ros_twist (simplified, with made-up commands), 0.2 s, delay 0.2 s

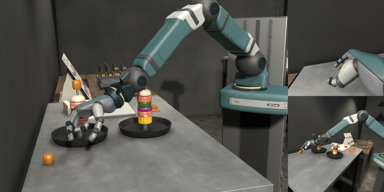R 777 -284 929, 73 26 -63, 34 -94 -1, 24, tips 15 19 124, 15 73 125, 6 44 74. Base. Camera 1381 233 1200, -86 -47 -21, -47 88 -3

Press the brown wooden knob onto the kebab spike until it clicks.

twist: {linear: {x: 0.015, y: -0.154, z: -0.037}, angular: {x: 0.01, y: 0.01, z: -0.18}}
gripper: {position: 0.024}
thumb: {thumb_x: 0.000, thumb_y: 0.000, thumb_z: 0.000}
index: {index_x: 0.000, index_y: 0.000, index_z: 0.000}
middle: {middle_x: 0.000, middle_y: 0.000, middle_z: 0.000}
cmd_vel: {linear: {x: 0.000, y: 0.000}, angular: {z: 0.00}}
